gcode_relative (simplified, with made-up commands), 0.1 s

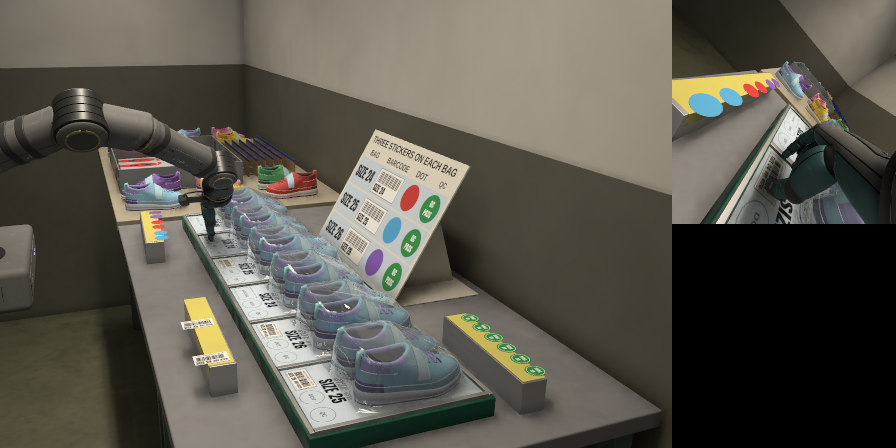R 543 148 16, 1 10 -99, 7 99 10, 18, tips 13 23 104, 11 71 106, 6 36 62. Base. Camera 261 -1314 505, 36 88 -30, 93 -37 1

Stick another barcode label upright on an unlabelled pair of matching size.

G91 G1 X2.3 Y3.5 Z1.6 A0.6 B0.0 C0.0 S18.1
